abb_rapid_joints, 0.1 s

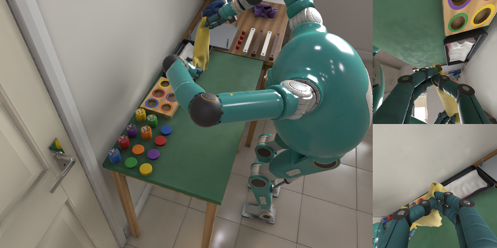R joints 150 74 -90 138 76 -82 -141, 472 -120 297, 74 2 -67, -33 -86 -39, 0, tips 0 -3 140, 12 5 144, -12 3 146. L joints 123 75 -96 108 -31 46 10, 469 45 183, -12 -76 -64, 94 -29 17, 0, tips 0 3 143, 12 -2 145, -12 -5 147. Torso joints 388. Base. Camera 181 1010 1009, 21 -62 -76, -94 -33 1
T_ROB_R: MoveAbsJ [150.1,73.7,-90.3,138.4,76.2,-81.7,-140.8], vmax, fine, tool0;
T_ROB_R: g_MoveTo 0.0;
T_ROB_R: Set_thumb [0.0,-3.2,140.4];
T_ROB_R: Set_index [11.5,5.1,144.2];
T_ROB_R: Set_middle [-11.5,3.3,145.5];
T_ROB_L: MoveAbsJ [122.7,75.0,-95.9,108.0,-30.5,45.7,9.8], vmax, fine, tool0;
T_ROB_L: g_MoveTo 0.0;
T_ROB_L: Set_thumb [0.0,3.1,143.4];
T_ROB_L: Set_index [11.5,-1.9,144.7];
T_ROB_L: Set_middle [-11.5,-5.3,146.5];
Set_torso [387.6];
Set_base [0.0,0.0,0.0];

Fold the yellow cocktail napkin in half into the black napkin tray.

T_ROB_R: MoveAbsJ [149.4,74.3,-90.1,138.2,78.3,-82.5,-134.6], vmax, fine, tool0;
T_ROB_R: Set_thumb [0.0,16.7,127.5];
T_ROB_R: Set_index [11.5,-12.1,134.4];
T_ROB_R: Set_middle [-11.5,-19.3,132.0];
T_ROB_L: MoveAbsJ [134.1,76.7,-103.2,114.1,-38.0,40.4,21.1], vmax, fine, tool0;
T_ROB_L: Set_thumb [0.0,-24.3,124.5];
T_ROB_L: Set_index [11.5,19.0,132.6];
T_ROB_L: Set_middle [-11.5,19.3,132.3];
Set_torso [386.4];
Set_base [0.1,0.0,0.0];
